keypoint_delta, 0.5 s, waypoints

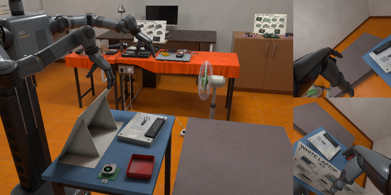R -233 438 1150, -31 95 7, 93 31 -21, 96, tips 17 -13 122, 29 106 123, 6 107 125, -18 107 121. L -15 427 1551, 1 100 0, -96 1 29, 71, tips 17 13 122, 29 -105 124, 6 -44 75, -13 -41 67. Base. Camera 1558, -1 42 91, 100 2 0

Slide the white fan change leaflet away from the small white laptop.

R498506502490489508484502504t500500500i500500500m500500500r500500500 L500500500495500501504500498t500500500i500500500m500500500r500500500 B500500500
